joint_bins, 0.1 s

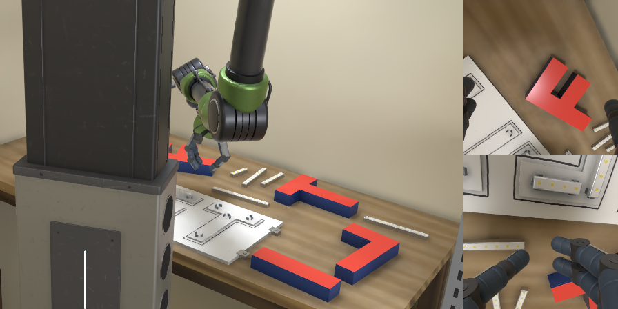R joints -28 4 88 -30 -104 -54, 472 -71 83, 18 12 -98, 15 98 15, 22, tips 0 -20 145, 12 19 147, -12 19 146. L joints -1 19 87 37 -76 118, 649 142 207, 16 -5 -99, 48 -87 12, 126, tips 0 75 145, 12 -74 147, -12 -74 147. Torso joints 816. Base. Camera -1185 -381 796, 92 14 -38, 18 -98 7

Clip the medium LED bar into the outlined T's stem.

135 131 125 141 122 155 46 128 128 128 128 128 128 128 128 128 128 128 128 128 128 128 255 128 128 128 128 128 128 128 128 128 128 128 128 128
